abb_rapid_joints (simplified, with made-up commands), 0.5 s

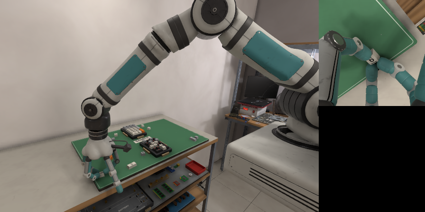R joints -47 49 86 0 45 -35, 478 444 15, 0 0 -100, 14 99 0, 14, tips 0 -15 134, 112 -36 130, 9 12 134, -9 12 134, -113 -36 129. Torso joints 698. Base. Camera -27 583 415, 76 -58 -27, -60 -80 4
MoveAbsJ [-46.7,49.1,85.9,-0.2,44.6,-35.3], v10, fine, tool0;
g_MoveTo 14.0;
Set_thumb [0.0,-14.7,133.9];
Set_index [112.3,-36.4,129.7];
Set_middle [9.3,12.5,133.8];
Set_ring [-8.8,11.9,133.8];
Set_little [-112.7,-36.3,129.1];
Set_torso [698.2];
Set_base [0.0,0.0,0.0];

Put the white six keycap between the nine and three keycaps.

MoveAbsJ [-46.2,46.7,87.3,-0.2,45.8,-38.4], v40, fine, tool0;
g_MoveTo 0.0;
Set_thumb [0.0,-11.7,131.0];
Set_index [106.7,-34.8,134.2];
Set_middle [7.3,10.5,130.8];
Set_ring [-7.9,10.8,131.5];
Set_little [-107.5,-34.8,134.4];
